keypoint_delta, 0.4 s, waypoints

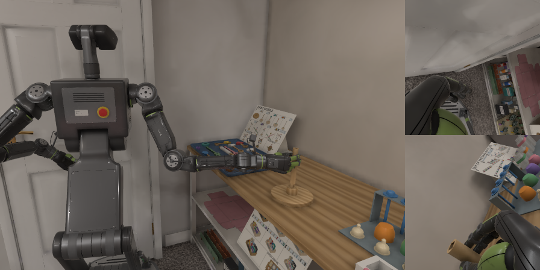R 388 387 1073, 80 1 60, 60 1 -80, 17, tips 15 32 125, 22 63 127, 2 64 128, -10 40 66, -21 39 60. L -629 535 1322, 92 34 -20, 6 -63 -77, 96, tips 15 12 123, 21 -106 124, 4 -106 125, -13 -107 122, -28 -104 102. Base. Camera 1383, 0 27 96, 100 0 0

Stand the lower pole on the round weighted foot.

R501517500508501488490501511t502521493i499487496m501494498r500500499l500500500 L500500500t500500500i500500500m500500500r500500500 B500500500
